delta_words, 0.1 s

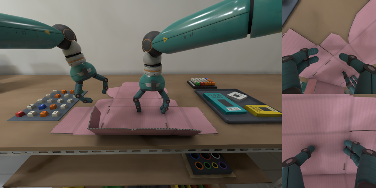R 40 253 351, 1 100 1, 100 -1 1, 77, tips 0 -48 146, 12 47 146, -12 47 146. L -189 225 402, 26 96 6, 72 -23 65, 50, tips 0 34 136, 12 -34 137, -12 -33 136. Base. Head 0 28. Camera 272, 0 47 88, 100 0 0

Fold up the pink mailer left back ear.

R right 1 down 17 near 1 tipright 1 open 10t500492500i500500500m500505500 L left 16 down 16 away 38 tipaway 6 cw 5 tipleft 2 close 11t500497499i500503498m500503498 B500500500
